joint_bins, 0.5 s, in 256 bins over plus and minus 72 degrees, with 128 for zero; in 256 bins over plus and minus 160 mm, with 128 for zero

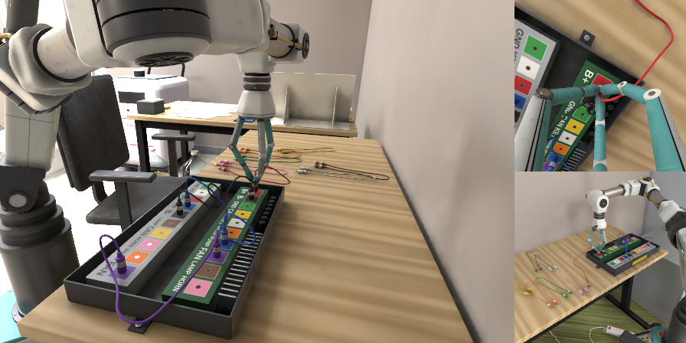R joints 141 67 -123 112 -78 85 -98, 498 -293 74, 0 0 -100, 75 -66 0, 3, tips 0 -7 199, 6 3 198, -8 4 199. Torso joints 150. Base. Camera 187 -887 346, 44 82 -36, 89 -46 2

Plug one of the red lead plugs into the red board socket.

127 128 128 128 127 127 128 0 128 133 126 122 125 125 133 125 126 128 128 128 128
